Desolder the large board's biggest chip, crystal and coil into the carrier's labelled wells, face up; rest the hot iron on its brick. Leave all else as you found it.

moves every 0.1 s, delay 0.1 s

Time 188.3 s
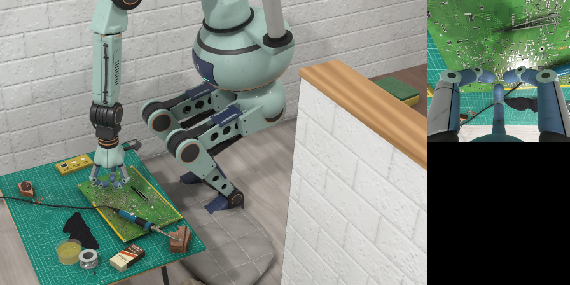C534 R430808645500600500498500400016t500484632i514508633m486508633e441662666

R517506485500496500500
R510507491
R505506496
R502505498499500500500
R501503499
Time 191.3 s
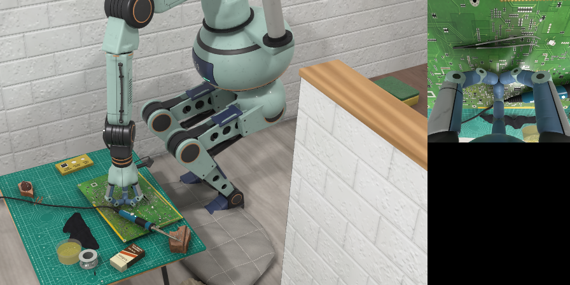C534 R438818637500600500506500400005t500490632i509505633m491505632e446672660

R499488502
R496480505
R491476510
R485482518501502500500
R478491526501504500500
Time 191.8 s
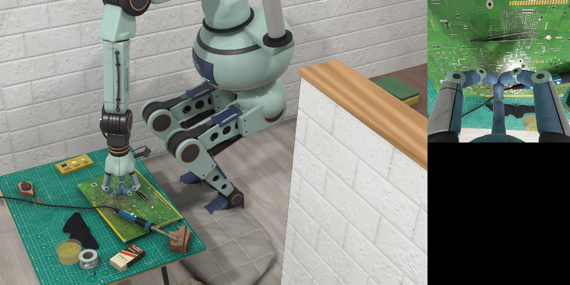C534 R435810640500600499506499400005t500490632i509505633m491505632e445664662

R470498535500505499500
R463500542500506500500
R460500546501507500500
R459500547500507500500
R457500549500507500500
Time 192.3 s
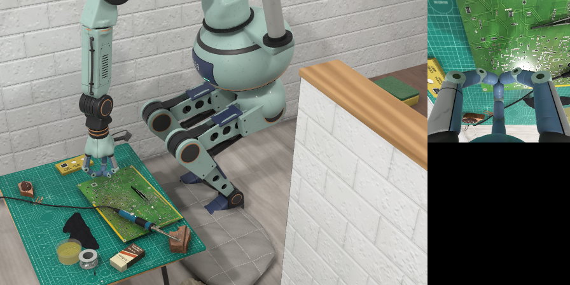C534 R417808662500600500494500400005t500490632i509505633m491505632e433661675

R459500548501506500500
R461500545501506500500
R464500541500506501500
R472503533500504501500
R480507523500503500500
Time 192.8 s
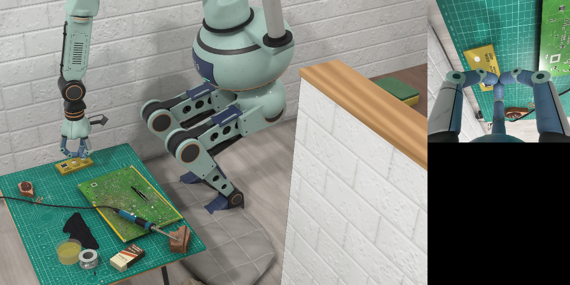C534 R396809686500600500483500402005t500490632i509505633m491505632e421662694

R488508513
R494507507
R498505503
hold
R499501501
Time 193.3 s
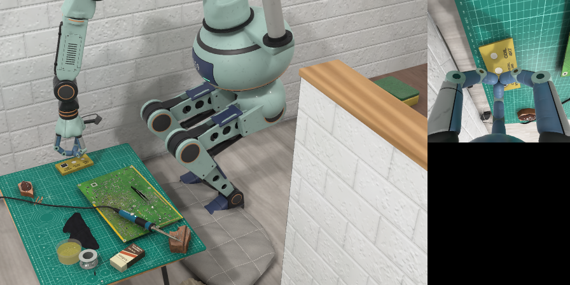C534 R392812691500600500481500402005t500490632i509505633m491505632e419667699

hold
hold
hold
R501506499
R501511499
R501513499
